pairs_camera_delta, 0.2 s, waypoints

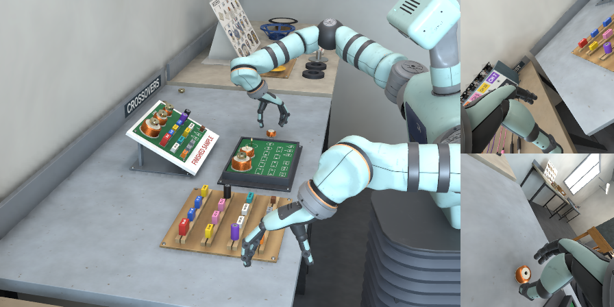R 126 -92 1780, -1 91 41, 96 -11 27, 49, tips 13 9 104, 18 71 105, 4 70 105. L 78 171 944, -1 91 41, 100 3 -4, 81, tips 13 10 103, 18 -89 104, 3 -90 105. Base. Camera 1538, 1 -91 -41

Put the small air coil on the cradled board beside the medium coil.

R: position x=+0 y=+8 z=+3 rotation rx=+0.2 ry=+0.0 rz=+0.0 grip=+1 thumb thumb_x=+0 thumb_y=+0 thumb_z=+0 index index_x=+0 index_y=+0 index_z=+0 middle middle_x=+0 middle_y=+0 middle_z=+0 | L: position x=+0 y=+1 z=+0 rotation rx=+0.3 ry=-0.6 rz=-0.4 | base forward=+0 left=+0 turn_left=+0.1
